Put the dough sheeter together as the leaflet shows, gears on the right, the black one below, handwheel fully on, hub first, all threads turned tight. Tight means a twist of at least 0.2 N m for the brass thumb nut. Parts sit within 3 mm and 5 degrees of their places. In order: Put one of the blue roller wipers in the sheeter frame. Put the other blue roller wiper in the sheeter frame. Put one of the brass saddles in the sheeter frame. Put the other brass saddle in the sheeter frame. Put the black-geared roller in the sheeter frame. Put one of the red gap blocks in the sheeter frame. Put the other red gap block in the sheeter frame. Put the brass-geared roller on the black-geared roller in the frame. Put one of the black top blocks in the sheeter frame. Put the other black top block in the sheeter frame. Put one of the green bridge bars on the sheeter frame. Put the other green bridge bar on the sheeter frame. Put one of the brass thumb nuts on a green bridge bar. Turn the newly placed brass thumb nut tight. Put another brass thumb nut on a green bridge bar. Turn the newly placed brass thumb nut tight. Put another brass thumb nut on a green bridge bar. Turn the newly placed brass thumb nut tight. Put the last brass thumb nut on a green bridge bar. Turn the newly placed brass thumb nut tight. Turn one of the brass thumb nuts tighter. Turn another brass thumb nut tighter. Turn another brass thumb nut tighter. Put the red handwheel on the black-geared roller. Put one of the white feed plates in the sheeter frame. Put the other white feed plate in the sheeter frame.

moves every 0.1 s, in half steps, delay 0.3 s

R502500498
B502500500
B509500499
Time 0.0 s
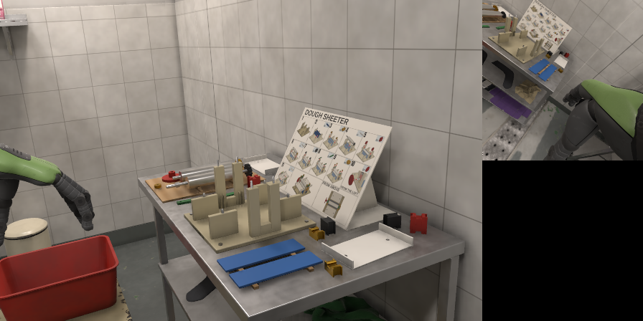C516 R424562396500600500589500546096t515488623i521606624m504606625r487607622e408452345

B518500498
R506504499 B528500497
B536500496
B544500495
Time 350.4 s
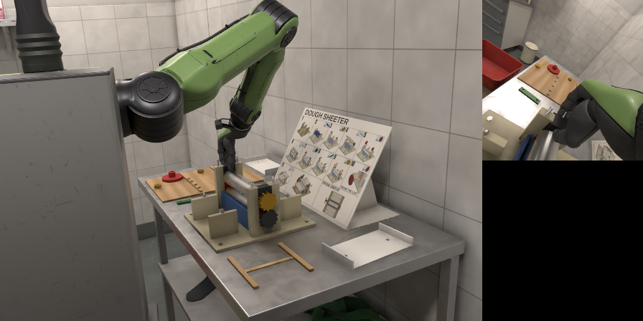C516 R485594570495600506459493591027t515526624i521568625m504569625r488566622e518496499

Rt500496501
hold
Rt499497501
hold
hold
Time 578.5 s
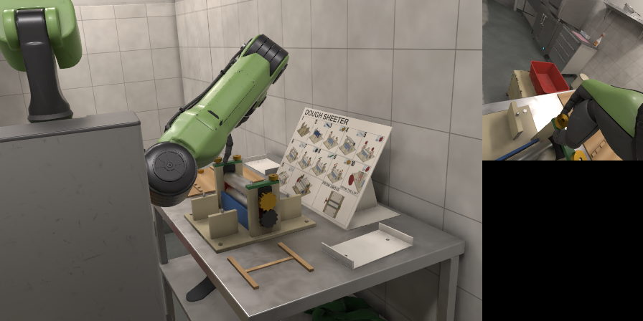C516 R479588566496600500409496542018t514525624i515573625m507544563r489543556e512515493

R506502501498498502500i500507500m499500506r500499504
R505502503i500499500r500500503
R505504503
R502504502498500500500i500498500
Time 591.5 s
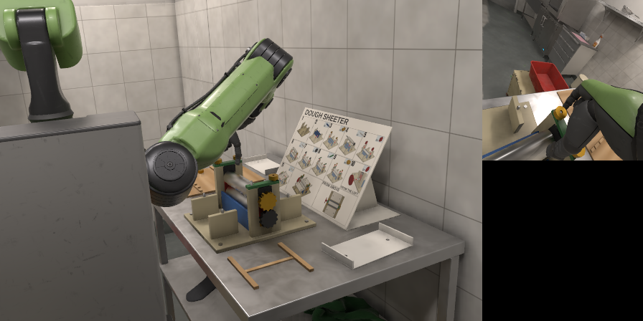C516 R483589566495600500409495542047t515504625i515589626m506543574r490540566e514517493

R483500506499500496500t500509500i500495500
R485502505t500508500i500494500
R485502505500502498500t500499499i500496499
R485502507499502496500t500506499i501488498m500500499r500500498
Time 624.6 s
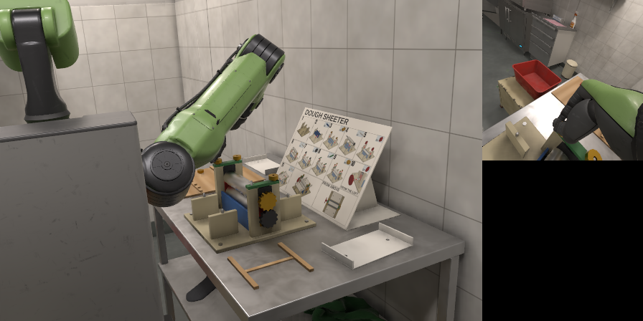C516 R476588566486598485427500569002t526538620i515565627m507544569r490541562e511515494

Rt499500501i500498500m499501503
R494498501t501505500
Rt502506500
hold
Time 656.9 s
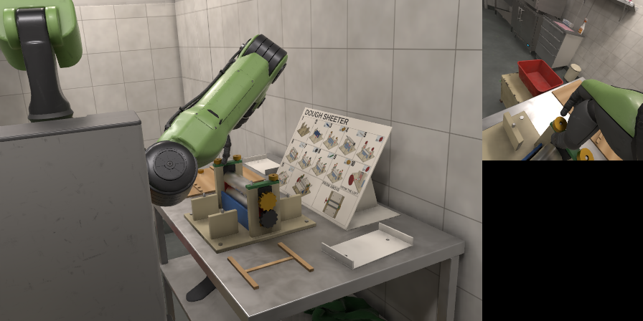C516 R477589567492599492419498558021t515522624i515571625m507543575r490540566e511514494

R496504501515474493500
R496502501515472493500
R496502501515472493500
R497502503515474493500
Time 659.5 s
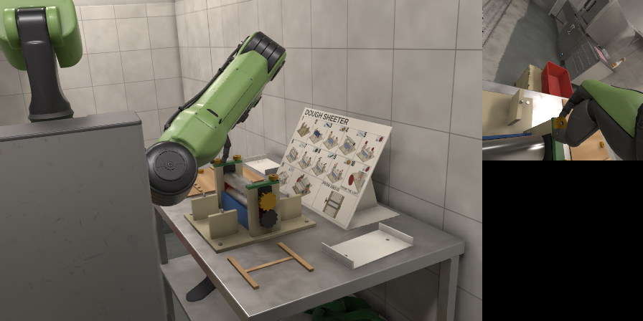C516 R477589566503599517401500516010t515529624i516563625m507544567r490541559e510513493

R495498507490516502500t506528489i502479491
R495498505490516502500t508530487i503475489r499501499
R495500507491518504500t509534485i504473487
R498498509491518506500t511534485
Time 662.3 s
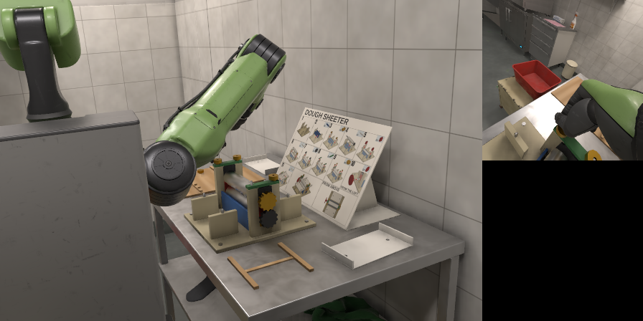C516 R475589566486598485427500568000t525553618i517554623m507545563r489543556e511514494

Rt498514490i505474485
R508502507t496507494i503480490m500500501r500500501
R512502510t493489502i499498499m500498504r501499505
R512502510t491471505i496516503m499499509r500500507
R510502508502502502500t491469506i496520504m499501508r500498508
Rt489469506i497520503m500500506r500498506
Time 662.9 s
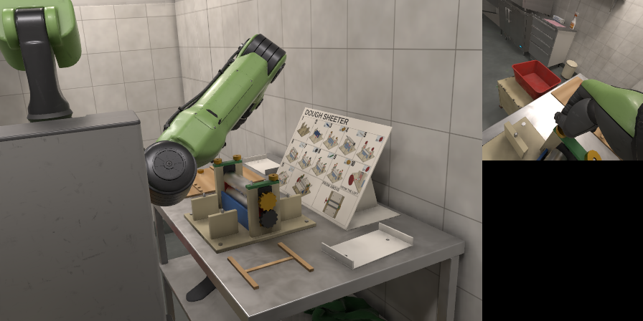C516 R475589566486598485427500568000t526553617i518554623m507545563r489543556e511514494

Rt488473505i499508501m500499503
Rt490485502i499501500m500500502
Rt499501501m500500501
Rt502508500
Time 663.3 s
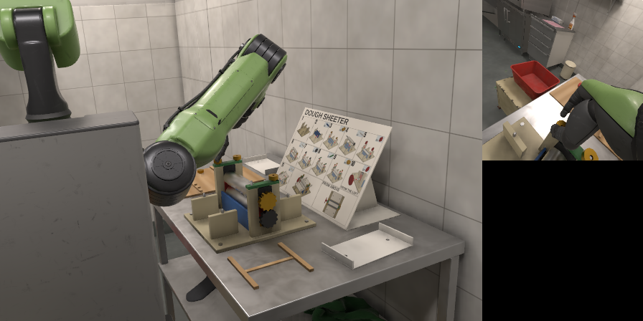C516 R476588567485598486427499569019t520525622i514573628m506544572r490540565e511515494

hold
Rt502505500
hold
hold
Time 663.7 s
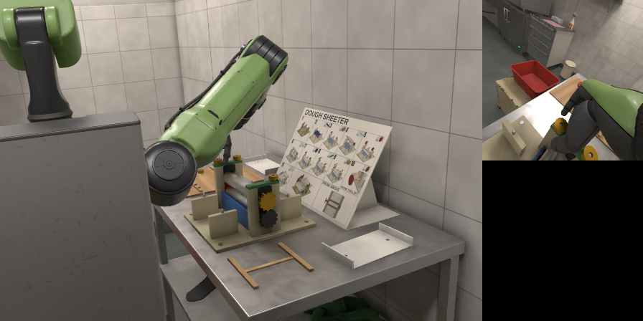C516 R477589567485598486427499569026t514518624i513575628m506543574r490540566e512515494

hold
hold
hold
hold
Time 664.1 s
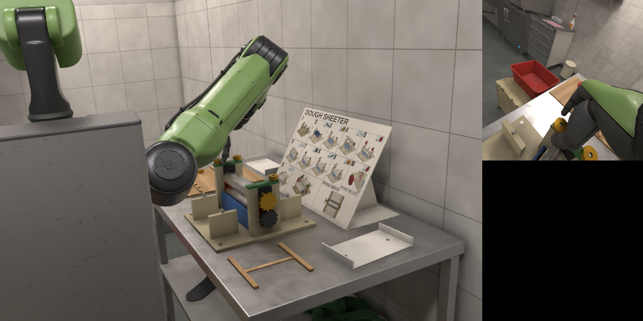C516 R477589567485598486427499569023t515522624i513575628m506543574r490540566e512515494

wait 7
R497502507
R497502507500500498500
hold
hold
hold
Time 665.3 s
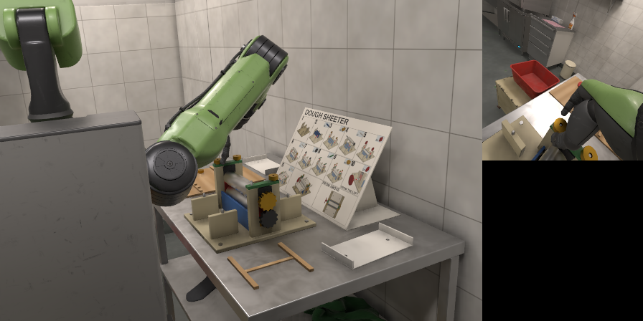C516 R477589567486598486427499569022t515522624i513575628m506543574r490540566e511515494

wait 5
R498502502502498500500
R498502502507488496500
R498504500511478494500
R498504498512474491500
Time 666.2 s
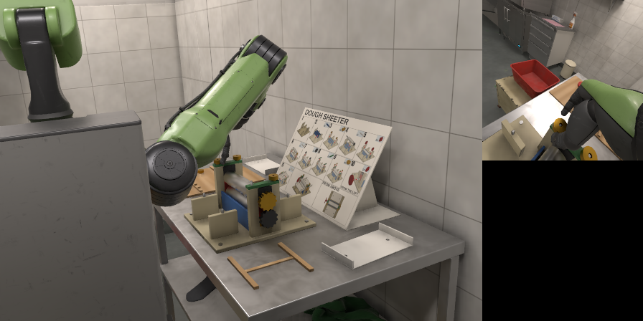C516 R477589567486598486427499568022t515522624i513575628m506543574r490540566e511515494

R498504500514472491500
R498502500515472493500
R498502500515474493500
R496502501515474493500
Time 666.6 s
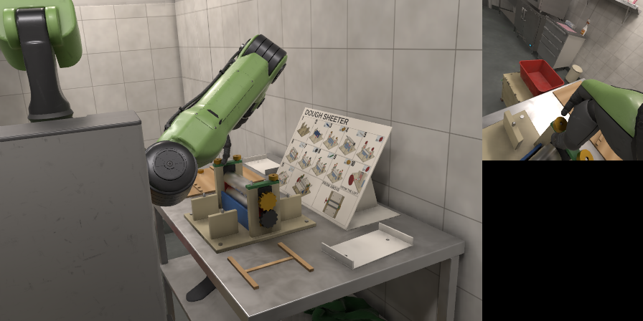C516 R477589567494600495415498553022t515522624i513575628m506543574r490540566e511514494

R496502501515472493500
R496502501515472493500
R498502502515474493500
R498502502515474493500
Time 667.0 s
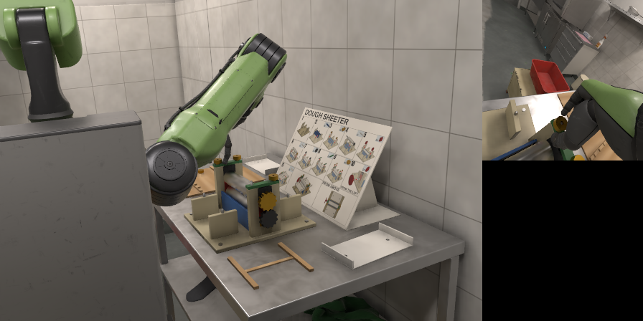C516 R477589566499600504407498537022t515522624i513575628m506543574r490540566e511514494

R497500503513474493500
R497500503509484496500
hold
hold
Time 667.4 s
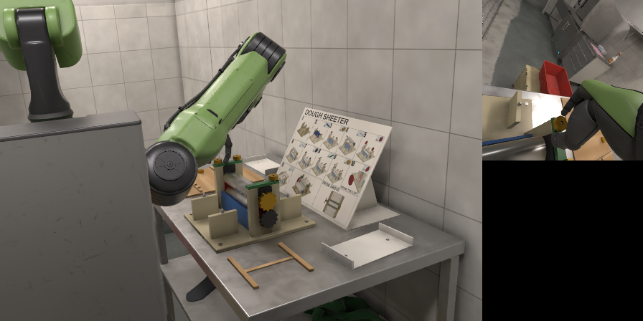C516 R477589567502599516401500517022t515522624i513575628m506543574r490540566e510513493

hold
hold
hold
hold
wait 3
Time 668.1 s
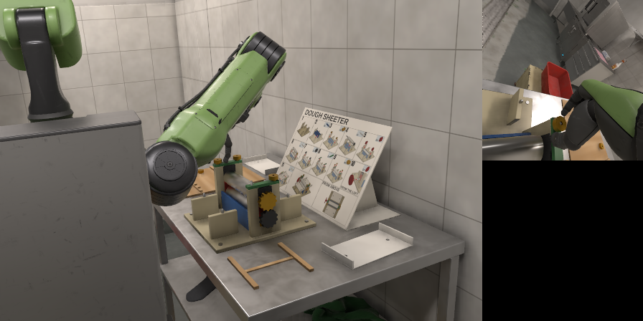C516 R477589567503598519401500513022t515522624i513575628m506543574r490540566e510513493

Rt500504501i501487500
Rt500510501
Rt499511500
Rt499502499i500493498
Rt500508499i500495498
Rt500510499i501494497
Rt500505499i501488498
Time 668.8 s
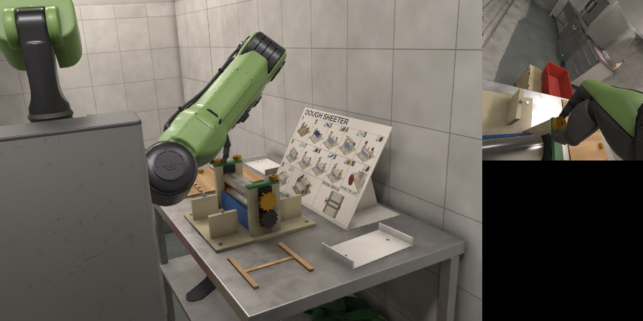C516 R477589567503598519401500513011t515528625i515565628m506543574r490540566e510513493

Rt500508497i502483496m500500498r500501498
Rt501509496i503481495m500500497r500500497
R497504505498502500500t500501499i501491498m500500497r500500497
R499502506494508501500t501504499i501491498m500500497r500500497
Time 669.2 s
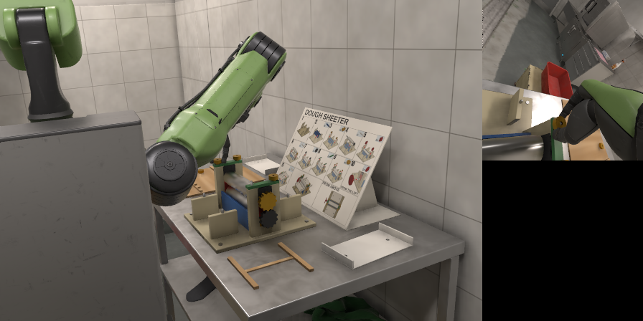C516 R477589567503598519401500513010t515528625i515564628m506543574r490540566e510513493

R499502506490514500500t501511498i502487496m500500497
R499504506490516500500t502515496i503482494m500500497r500500497
R498504509490516502500t502515496i503481494m500500497e495498505
R500504508490516502500t503516496m500500497r500501497
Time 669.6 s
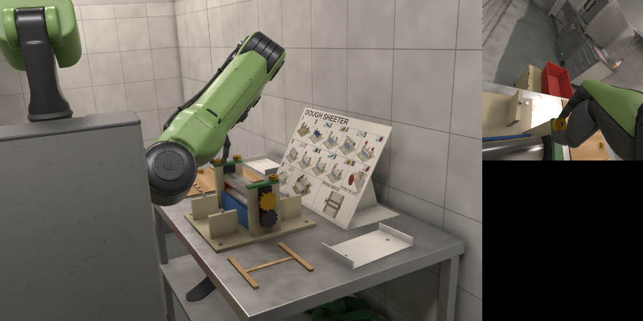C516 R477589567503599517401500515012t515526625i515562627m507544571r490540563e510513493

R500502508489518504500t504516496i503481494m500500497r500501497
R500504508489518504500i503481494m500500497
R502502508491516504500
R501502506491516504500t506514496i503482494m500501498r500501498
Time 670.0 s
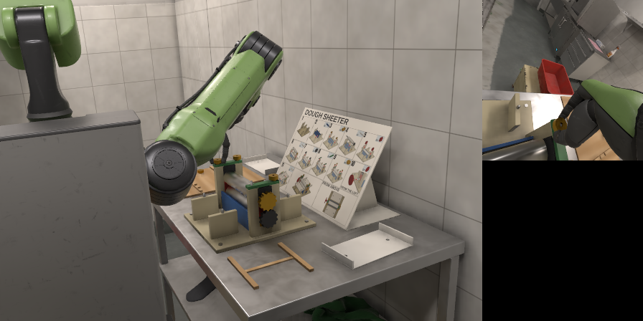C516 R477589567503600508404501528011t512527624i515561627m507544566r490541559e509513494

R499504506491518504500
R499504506491518504500t506513497i503483495r500501499
R499502504489516504500t507514497r500501500
R499502504489516504500t507516496i503481494m500500499
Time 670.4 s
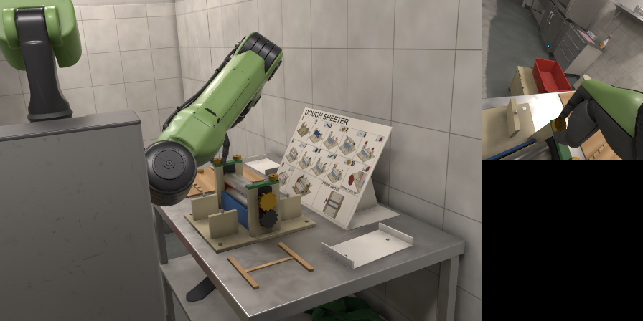C516 R477589567501600502408500539011t512527624i515561627m507544564r490542557e509513495

R499504504491518504500
R499504504491518506500t508515497i502482494
R500502502491518506500t509514497i502483494
R498502502491516506500t510513497i502484495
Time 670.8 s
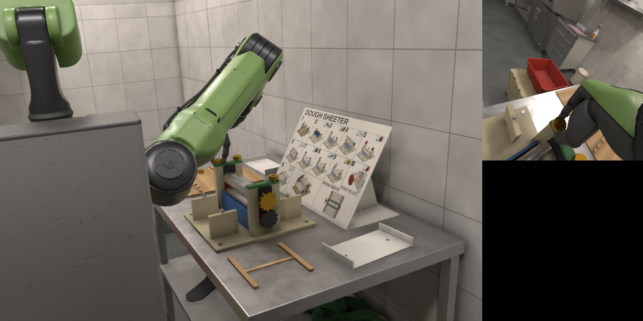C516 R477589567497600495413500550011t512527624i516561627m507545563r490543556e509513495

R499504504491518506500t510512497i503485495
R498504502491518506500i502486496
R498504502491516506500
Rt510513497i502484495
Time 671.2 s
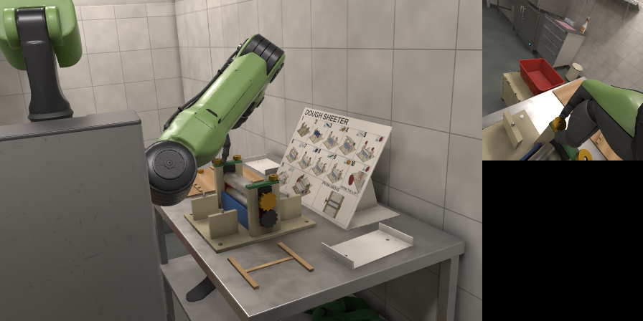C516 R477589568491599489421500561011t511527624i515561627m507545563r490543556e510514494

Rt507515496i502483494
R499502504t506516496
Ri503482494
Rt504511498i502488497
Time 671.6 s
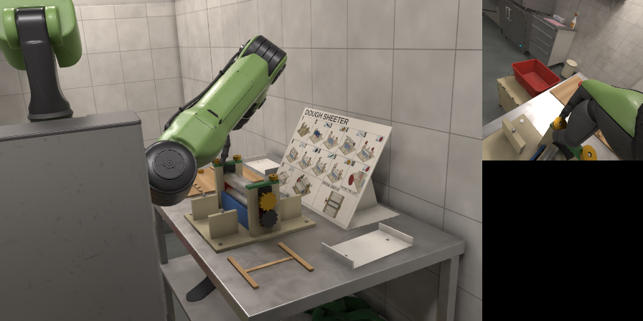C516 R477589567487598486427500568011t515527624i515561627m507545562r490543556e511515494

Rt501502500i500497500
Rt500499500i500501500
Rt500497500i499502500
Rt500496500i499503499
Rt500495500i499505499m500500501r500500501
Rt500493500i500511498m500499505r500498505
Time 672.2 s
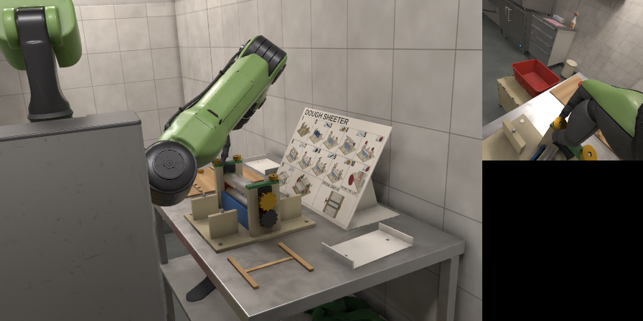C516 R477589567487598485427500568014t515525625i515563627m507545562r490543556e511515494

Rt500497500i500508499m500497506r500499505
Rt500501500i500504499m500499507r500499505
Rt500503500m499500506r500499505
Ri500499500m499501505
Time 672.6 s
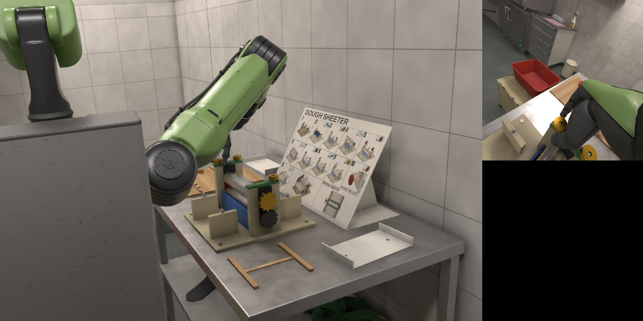C516 R477589567487598485427500568023t515520625i515571626m507544566r490542559e511515494

Rm500500502r500499503
Rm500500502
hold
Ri500499500
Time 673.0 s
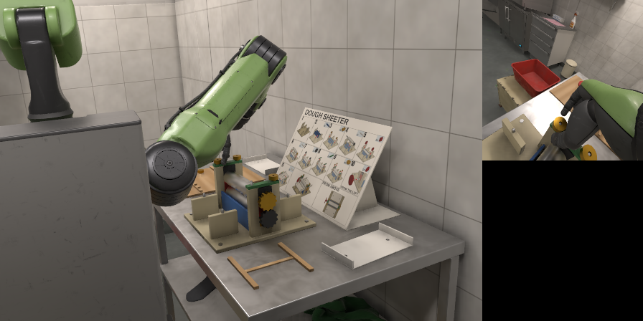C516 R477589567487598485427500568021t515522625i515572626m506543574r490540566e511515494

Rm500501501
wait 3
R497502503503492497500
R496500501509484494500
R496500501511480494500
R496502501511480494500
R496502501509480494500
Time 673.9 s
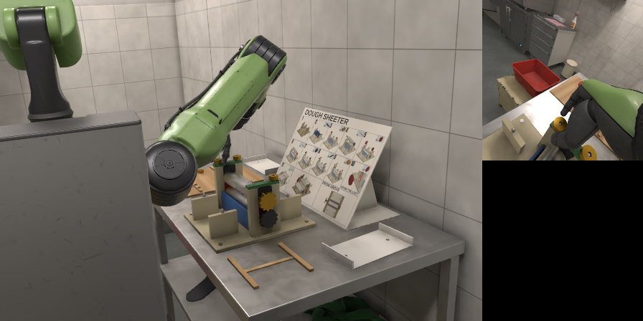C516 R477589567488598486425500566021t515522625i515572626m506544574r490540566e511515494

R497500503509480494500
R497500503511480494500
R497502503509480494500
R497502503505488495500
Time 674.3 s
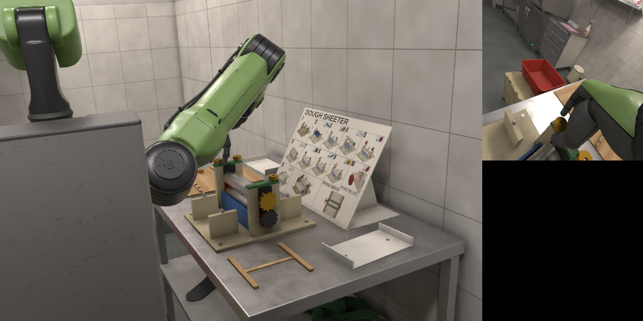C516 R477589567494600493416499554021t515522625i515572626m506544574r490540566e510514494

hold
R499502504500500500500
hold
hold
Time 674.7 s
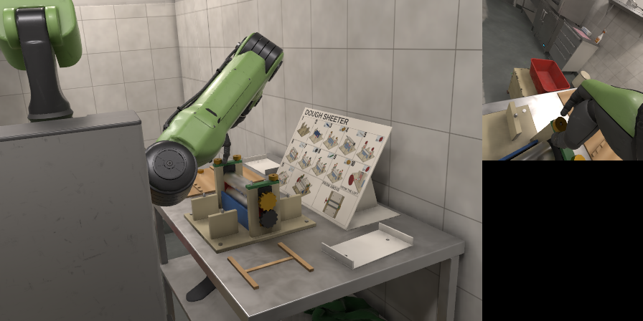C516 R477589567500600499410500543021t515522625i515572626m506544574r490540566e509513495

hold
Rt500506500i500494500
hold
Rt500505500i500494500
Rt500500499i500493500
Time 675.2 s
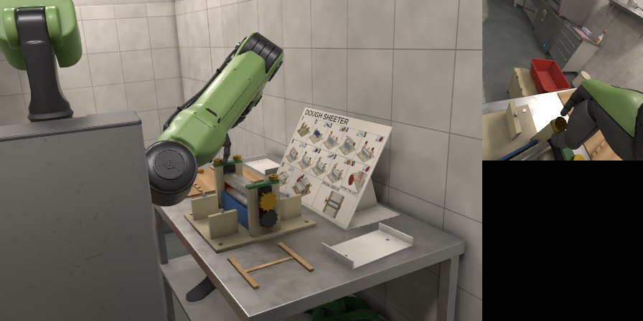C516 R477589567499600499410500543021t515522625i515572626m506544574r490540566e509513495

Ri501494500
Rt500502499i500498499
Rt500509498i501493497m500500499r500500499
Rt501516497i502487496m500500497r500500497
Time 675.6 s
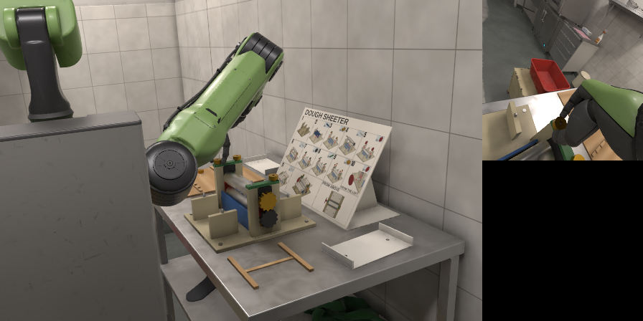C516 R477589567499600499410500543013t515526625i515565626m506544575r490540566e509513495

Rt501517496i502486495
Rt501513497i502488496m500500497r500500497
Rt501510498i502490497m500500497r500500497
Rt501512497i502488497m500500497
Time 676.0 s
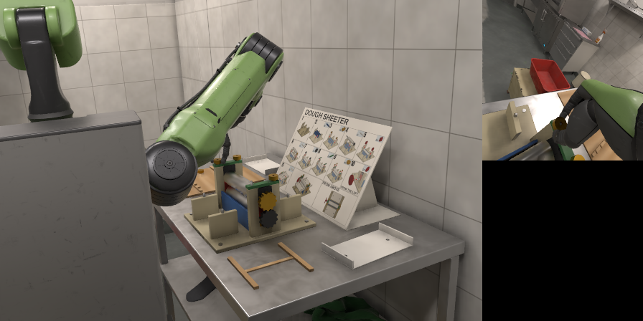C516 R477589567499600499410500543012t515527624i515563625m506544574r490540565e509513495

R497502503t500511497i501490497m500500497r500501497
Rt500508498i501493498m500500497r500501497
Rm500500497
Rm500500497r500501498
